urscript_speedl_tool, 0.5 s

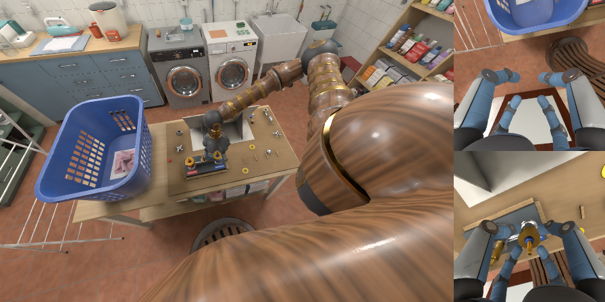R -51 738 431, 1 100 0, 59 0 -81, 55, tips 0 -38 179, 37 0 179, 0 37 179, -37 0 179. L -587 343 16, 0 100 0, 67 0 74, 60, tips 0 40 178, 40 0 178, 0 -40 179, -40 0 178. Base. Head -28 58. Camera 1649, 0 85 52, 100 0 0

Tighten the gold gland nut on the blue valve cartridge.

speedl(in_tool([0.000, 0.001, 0.013, 0.00, -0.01, -1.53]), a=5) # right
rq_move(183) # right
set_thumb([0.000, 0.000, 0.000]) # right
set_index([0.000, 0.000, 0.000]) # right
set_middle([0.000, 0.000, 0.000]) # right
set_ring([0.000, 0.000, 0.000]) # right
speedl(in_tool([0.000, -0.001, 0.000, 0.00, 0.00, 0.00]), a=5) # left
rq_move(177) # left
set_thumb([0.000, 0.000, 0.000]) # left
set_index([0.000, 0.000, 0.000]) # left
set_middle([0.000, 0.000, 0.000]) # left
set_ring([0.000, 0.000, 0.000]) # left
set_base([0.000, 0.000, 0.000])
set_head([0.00, 0.00])
